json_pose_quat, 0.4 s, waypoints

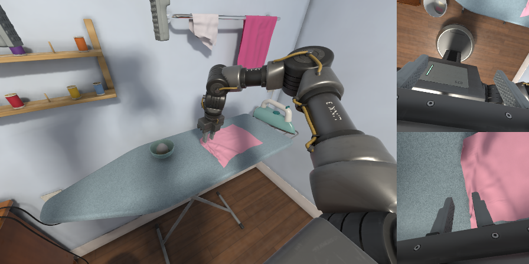R 584 -347 964, 14 2 -99, 13 -99 0, 30. L 314 -40 1390, 0 0 -100, 0 -100 0, 110. Camera 127 -43 1391, 71 -39 -58, -48 -88 0
{"right": {"position": [0.584, -0.347, 0.964], "rotation": [0.007, -0.995, -0.065, -0.069], "gripper": 0.030}, "left": {"position": [0.314, -0.040, 1.390], "rotation": [0.000, -1.000, 0.000, 0.000], "gripper": 0.110}}

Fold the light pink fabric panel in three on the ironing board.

{"right": {"position": [0.618, -0.357, 0.901], "rotation": [0.003, -0.997, -0.057, -0.052]}}
